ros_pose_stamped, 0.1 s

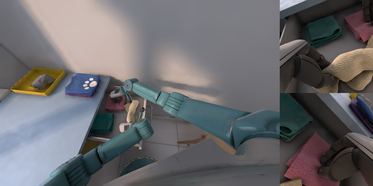R 587 -2 617, 3 5 -100, 44 89 5, 6, tips 15 36 123, 21 56 124, 4 57 124. L 389 -32 617, 28 -23 -93, -25 -96 16, 6, tips 16 -30 126, 23 -50 126, 5 -51 127. Base. Head -20 54. Camera 181 -25 1247, 55 -20 -81, -34 -94 0
right_pose: {position: {x: 0.5868, y: -0.0018, z: 0.6171}, orientation: {x: 0.229, y: 0.973, z: 0.025, w: 0.007}}
right_gripper: {position: 0.0058}
right_thumb: {thumb_x: 0.0150, thumb_y: 0.0360, thumb_z: 0.1231}
right_index: {index_x: 0.0207, index_y: 0.0563, index_z: 0.1240}
right_middle: {middle_x: 0.0042, middle_y: 0.0573, middle_z: 0.1239}
left_pose: {position: {x: 0.3888, y: -0.0319, z: 0.6174}, orientation: {x: 0.977, y: -0.111, z: 0.156, w: 0.098}}
left_gripper: {position: 0.0056}
left_thumb: {thumb_x: 0.0155, thumb_y: -0.0299, thumb_z: 0.1257}
left_index: {index_x: 0.0227, index_y: -0.0500, index_z: 0.1256}
left_middle: {middle_x: 0.0045, middle_y: -0.0510, middle_z: 0.1265}
base: {forward: 0.0000, left: 0.0000, turn_left: 0.000}
head: {pan: -0.351, tilt: 0.951}

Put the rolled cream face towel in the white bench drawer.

right_pose: {position: {x: 0.5923, y: 0.0103, z: 0.6161}, orientation: {x: 0.229, y: 0.973, z: 0.034, w: 0.008}}
right_gripper: {position: 0.0000}
right_thumb: {thumb_x: 0.0166, thumb_y: 0.0438, thumb_z: 0.1206}
right_index: {index_x: 0.0209, index_y: 0.0518, index_z: 0.1227}
right_middle: {middle_x: 0.0045, middle_y: 0.0551, middle_z: 0.1235}
left_pose: {position: {x: 0.3890, y: -0.0319, z: 0.6173}, orientation: {x: 0.977, y: -0.112, z: 0.156, w: 0.098}}
left_gripper: {position: 0.0000}
left_thumb: {thumb_x: 0.0161, thumb_y: -0.0480, thumb_z: 0.1207}
left_index: {index_x: 0.0204, index_y: -0.0397, index_z: 0.1218}
left_middle: {middle_x: 0.0048, middle_y: -0.0445, middle_z: 0.1234}
